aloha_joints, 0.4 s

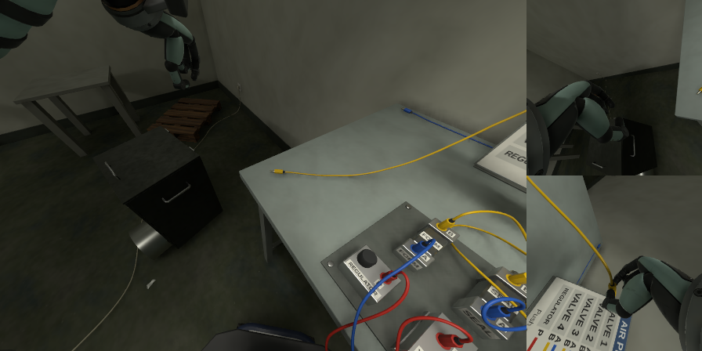R joints 75 91 -28 106 89 -103 30, 576 -448 228, 21 -67 -71, 95 30 1, 3, tips 15 27 90, 16 48 92, 5 38 52. L joints 113 72 -54 106 124 -123 99, 538 197 253, 0 7 -100, -100 0 0, 12, tips 14 -22 90, 14 -57 92, 5 -37 62. Torso joints 138. Base. Head 8 33. Camera 218 9 382, 65 13 -75, 14 -99 -4
[1.971, 1.264, -0.943, 1.846, 2.166, -2.145, 1.722, 0.15, 0.014, -0.022, 0.090, 0.014, -0.057, 0.092, 0.005, -0.037, 0.062, 1.306, 1.580, -0.483, 1.849, 1.551, -1.804, 0.527, 0.04, 0.015, 0.027, 0.090, 0.016, 0.048, 0.092, 0.005, 0.038, 0.052, 0.138, 0.000, 0.000, 0.000, 0.148, 0.581]

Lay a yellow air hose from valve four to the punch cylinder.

[1.967, 1.264, -0.941, 1.842, 2.163, -2.143, 1.717, 0.15, 0.014, -0.022, 0.090, 0.014, -0.057, 0.092, 0.005, -0.037, 0.062, 1.311, 1.573, -0.486, 1.845, 1.549, -1.810, 0.528, 0.00, 0.016, 0.035, 0.087, 0.017, 0.041, 0.088, 0.005, 0.037, 0.052, 0.138, -0.016, -0.010, -0.008, 0.149, 0.581]
